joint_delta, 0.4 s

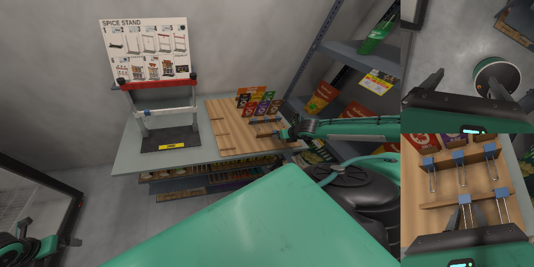R joints 49 107 -91 113 48 -22 56, 376 -652 896, 51 -15 -85, -29 -96 0, 34. L joints 63 86 -103 123 63 -59 46, 343 438 823, 0 0 -100, 0 -100 0, 110. Torso joints 699. Base. Head -26 49. Camera 123 -35 1487, 59 -28 -75, -43 -90 0

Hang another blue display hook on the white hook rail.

R507493491494482502514500 B500500500 E501500
